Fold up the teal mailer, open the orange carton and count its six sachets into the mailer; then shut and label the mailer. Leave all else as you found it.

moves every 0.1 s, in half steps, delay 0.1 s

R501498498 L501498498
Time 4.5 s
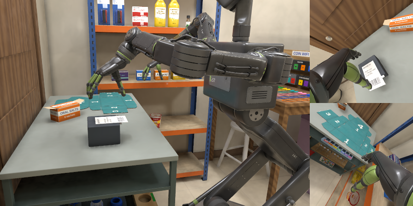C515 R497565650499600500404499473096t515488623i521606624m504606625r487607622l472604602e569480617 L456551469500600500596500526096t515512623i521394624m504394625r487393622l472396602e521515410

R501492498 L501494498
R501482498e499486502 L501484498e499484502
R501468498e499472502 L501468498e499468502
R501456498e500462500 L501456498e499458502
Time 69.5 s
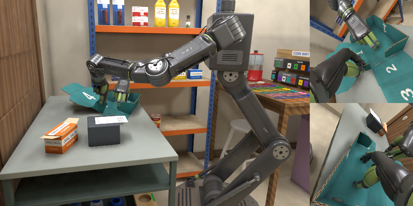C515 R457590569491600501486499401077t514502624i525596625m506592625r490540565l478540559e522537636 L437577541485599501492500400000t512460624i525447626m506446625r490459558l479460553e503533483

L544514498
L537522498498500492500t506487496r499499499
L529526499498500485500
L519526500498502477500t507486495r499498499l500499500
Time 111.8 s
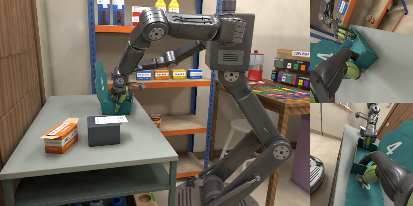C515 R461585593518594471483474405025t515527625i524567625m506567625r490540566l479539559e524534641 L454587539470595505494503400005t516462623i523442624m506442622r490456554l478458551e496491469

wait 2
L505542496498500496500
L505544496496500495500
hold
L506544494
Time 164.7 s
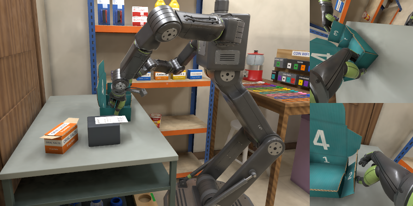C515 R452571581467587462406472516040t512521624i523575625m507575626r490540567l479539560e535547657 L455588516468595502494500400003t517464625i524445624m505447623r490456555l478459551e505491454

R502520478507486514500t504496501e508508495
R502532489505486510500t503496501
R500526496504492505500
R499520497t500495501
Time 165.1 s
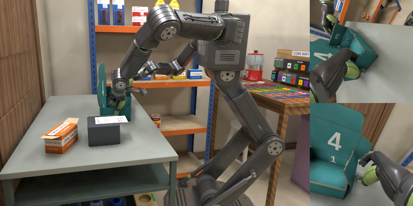C515 R452573577462585464408460504038t519522624i523575625m507575626r490540567l479539560e536549656 L455588517468595501494499400004t517465625i523446624m505448623r490456556l478459551e504490455

Rt498493501
R497518498501500498500t496491501
Rt495490501
Rt494490501
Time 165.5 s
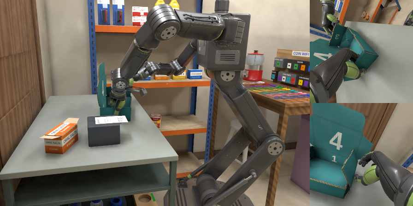C515 R452573577462585464408460503037t520523624i523575625m507575626r490540567l479539560e536548656 L455588517468595501494499400004t517465625i523446624m505448623r490456556l478459551e504490455

Rt494489501
Rt494488501
R496518495503500499500t494487501
R496516491506486509500
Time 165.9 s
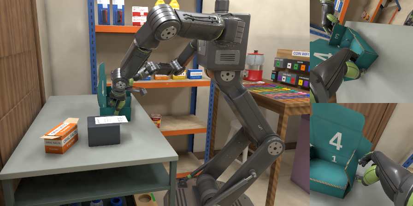C515 R452573577462585464408460503038t515522624i523575625m507575626r490540567l479539560e536548657 L455588517468595501494499400004t517465625i524446624m505448623r490456556l478459551e504490455

R498514485513468520500t496487501
R499516483517458522500t498487501
R497516482515454517500t499487500
R496518483516450512500t499486500
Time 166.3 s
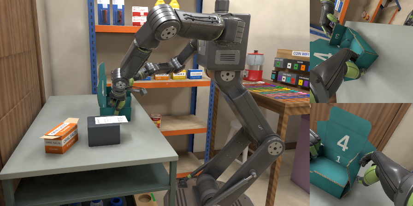C515 R452571574460583461417449477040t513521624i523575625m507575626r490540567l479539560e534542662 L455588517468595501494499400004t517465625i524446624m505448623r490456556l478459551e504490455

R495520485515448510500t500486500i501500500
R496520488516448508500
R495522490516448508500t499486501
R495522492516452508500
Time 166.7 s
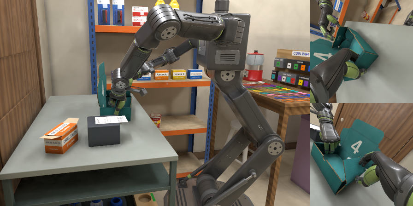C515 R453571571468584457434447446040t515520624i524575625m507575626r490540567l479539560e525528665 L455588517468595501494499400004t517465625i524446624m505448623r490456556l478459551e504490455

R494524494517454506500t497485501
R494526494520456506500
R494528494525454506500
R495520490528456508500t499498500
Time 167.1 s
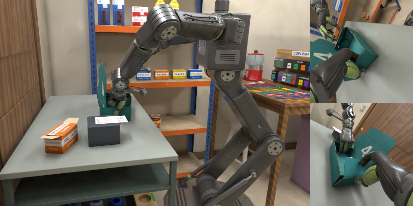C515 R453574569480589460465455418052t514509625i524576625m507575626r490540567l479539560e506500656 L455588517468595501494499400004t517465625i524446624m505448623r490456555l478459551e504490454

R498512492534462510500t501509500
R501512491538466510500t501511500i499498500
R499514490542472513500t501508500
R499514490539482513500
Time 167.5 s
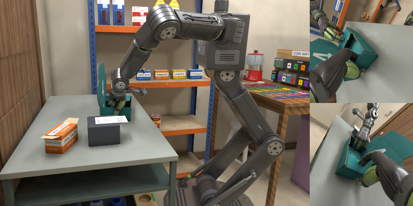C515 R453577567482595475491473404047t515514625i524576625m507576626r490540567l479539560e499489645 L455588517468595501494499400004t517465625i524446624m505448623r490456555l478459551e504490454

R500512493531494511500
R500510496525500509500
R499510497523500508500
R499510497522500507500i501499500
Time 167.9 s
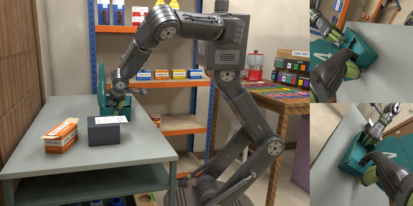C515 R453579567474597499499499400042t515518625i523575625m507575625r490540567l479539560e494477629 L455588517468595501493499400004t517465625i524446624m505448623r490456555l478459551e504490455

R498506496511500505500
hold
hold
R499504502t500506500m500495500
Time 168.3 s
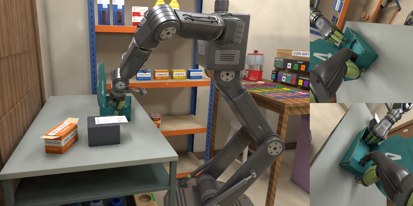C515 R453580567471596506500506400042t515518625i524575625m507575625r490540567l479539560e494476627 L455588517468595501493499400004t517465625i524446624m505448623r490456555l478459551e504490455

R500506504498500499500
R501506506497500501500t500506500i499500500m500494500
R500506507497500501500t500505500m500500499
R500506507497498501500t500505500m500500499
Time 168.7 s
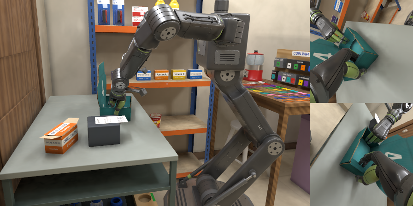C515 R453581567471596505500505400035t515523625i524574625m507573626r490540567l479539560e494477629 L455588517468595501493499400004t517465625i524446624m505448623r490456555l478459551e504490455

R500504507497498501500t500505500
R500504507t500505500i501500500
R500506507498500499500t500505500i501500500m500499500
R500506507496500500500t500504500m500499500e505516525
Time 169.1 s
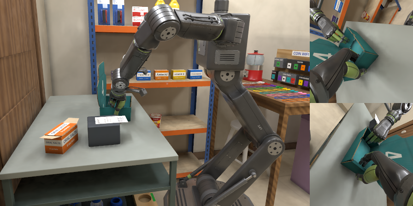C515 R453581569470595503501503400031t515530625i523576625m507575625r490540567l479539560e495479632 L455588517468595501493499400004t517465625i524446624m505448623r490456555l478459551e504490455

R503506507496500500500t500505500e506520528
R503506507489496498500t500505500e510534540
R502506504481494497500i500499500m500499500
R500506504476492497500t500505500
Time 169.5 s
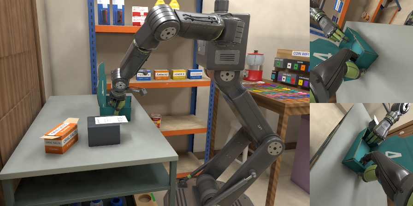C515 R453582570471596496503496400026t515536625i524577625m506575626r490540567l479539560e497487641 L455588517468595501493499400004t517465625i524446624m505448623r490456555l478459551e504490455

R498506506475492498500t500504500
R498504506475494498500t500504500
R498502506478494498500t500507497i500496499m500495498r500500499l500500499
R498502503487496499500t502522490i499487498m499487496r500500497l500500498
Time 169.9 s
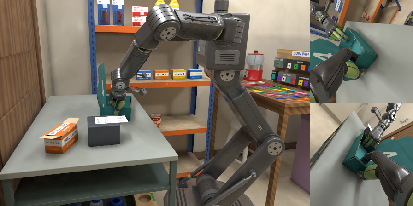C515 R453583570473594477507479403023t515539625i524578626m506576626r490540567l479539560e502501650 L455588517468595501494499400004t517465625i524446624m505448623r490456555l478459551e504490454

Rt505534481i498479496m499479493l501500497
Rt506534479i498480495m499479492r500500497
Rt506533480i498481495r500500497l501501497
Rt505530483i498483496m500482494r500500497
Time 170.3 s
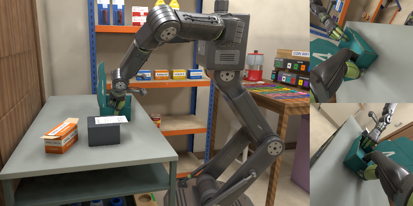C515 R453583571473593474509475404013t515544623i523573625m506572625r490540563l479539557e502502651 L455588517468595501494499400004t517465625i524446624m505448623r490456555l478459551e505491454

R499504502507504500500t505525487i499486497m500485495r500500497l500500498
R498508503514506500500t504521490i499488497m500487496r500500497l500500498
R498512503516506501500t504518492i499489498m500488497l500500498
R498514503514506500500t503516493i499490498r500501497l500501498
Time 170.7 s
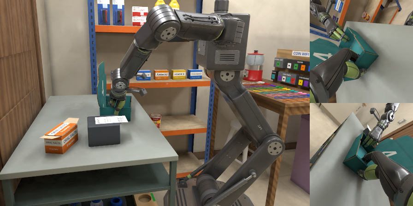C515 R453584571473594481506482402014t515544623i523573625m506573625r490540559l479540554e500498649 L455588517468595501494499400004t517465625i524446624m505448623r490456556l478459551e504490455

R498514503512504500500t503515494i499491499m500489497l500501498
R498514503512504500500t503514494i499492499m500490497
Rm500491497r500501499l500501499
Rt503514494i499493499l500501499
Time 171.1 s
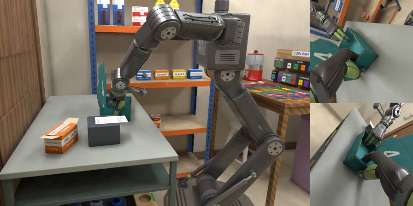C515 R453585570472595487504488401015t515543623i523573625m506572624r490541557l478541552e499494645 L455588517468595501493499400004t517465625i524446624m505448623r490456556l478459551e504490455

Rt503513495r500501499
Rm499492499r499501499
Rt503517493i500491498m499490498r499502499
R498508506t505528485i499484496m499484495r500501500
R497504505t506533480i498481495m500481494r500501500
R497504505500502500500t506533480m500480493
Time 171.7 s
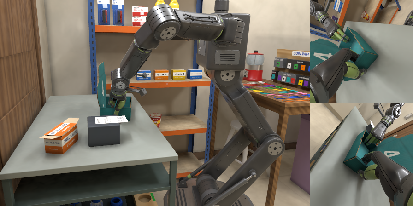C515 R453584571472595487504488401014t515544623i523573625m506573624r490543556l478542551e499493645 L455588517468595501493499400004t517465625i524446624m505448623r490456556l478459551e504490455

R498504506496502500500i498481495
R498506506491500499500
R497506505489500498500
R497506505487502499500
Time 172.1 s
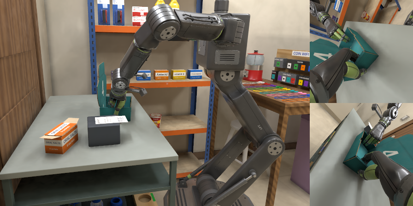C515 R453585571473594481504481402014t515545623i523573625m507573624r490543556l478542551e501498649 L455588517468595501493499400004t517465625i524446624m505448623r490456556l478459551e504490455

R497506505488502500500
R498504503493500500500
hold
hold
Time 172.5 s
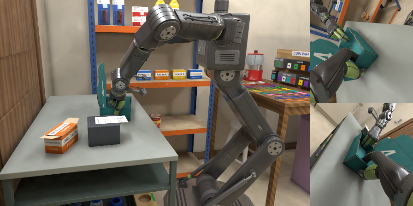C515 R453585571473593475504475403013t514545622i523573625m507573625r490543556l478542551e503503652 L455588517468595501493499400004t517465625i524446624m505448623r490456555l478459551e504490455

R499504494505502503500t505524488i499485497m499484495
R499506487512502508500t502509497i500495499m500494499
R498506477517502511500t500499500i500501500m500501500
R497508472519502512500t500498499i500504500m500504500
